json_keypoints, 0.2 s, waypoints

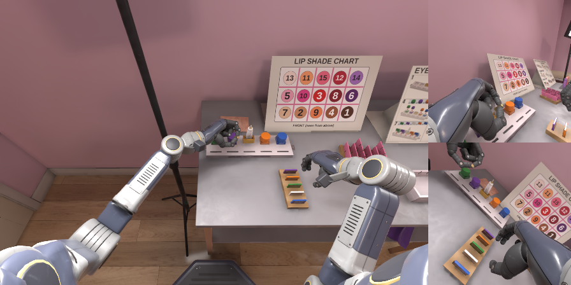R 404 -309 97, -1 0 -100, 98 19 -1, 43, tips 14 18 124, 23 76 125, 7 76 126, -10 40 66, -21 39 60. L 539 -84 121, 0 -82 -57, -83 31 -46, 0, tips 18 -37 106, 19 -55 108, 7 -44 64, -10 -42 58, -22 -41 52. Base. Head 0 53. Camera 107 -1 662, 60 0 -80, 0 -100 0
{"right": {"points": [404.9, -309.3, 216.6, 373.4, -315.5, 96.8, 434.9, -303.5, 96.4], "thumb": [14.4, 18.4, 124.0], "index": [23.5, 76.0, 125.2], "middle": [6.6, 76.3, 125.8], "ring": [-9.7, 40.3, 66.2], "little": [-21.4, 38.8, 59.9]}, "left": {"points": [538.6, 14.3, 188.7, 530.8, -81.3, 116.0, 547.4, -87.6, 125.1], "thumb": [17.6, -36.7, 105.8], "index": [19.0, -55.0, 107.9], "middle": [6.6, -44.3, 64.1], "ring": [-10.3, -41.5, 57.9], "little": [-21.6, -41.0, 52.4]}, "base": [0.0, 0.0, 0.000], "head": [0.002, 0.920]}

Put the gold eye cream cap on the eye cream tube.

{"right": {"points": [404.9, -309.3, 216.8, 373.2, -315.5, 97.0, 435.1, -303.4, 96.6], "thumb": [13.9, 18.1, 124.0], "middle": [6.6, 76.2, 125.9], "ring": [-9.7, 40.4, 65.7], "little": [-21.2, 38.8, 60.0]}, "left": {"points": [547.7, 13.0, 181.0, 539.5, -91.0, 120.9, 557.6, -95.2, 129.1], "thumb": [17.9, -39.7, 104.6], "index": [19.4, -51.8, 106.1], "middle": [6.5, -43.8, 64.8], "ring": [-10.5, -41.7, 57.8], "little": [-21.2, -41.0, 52.2]}, "base": [0.0, -0.1, 0.000]}
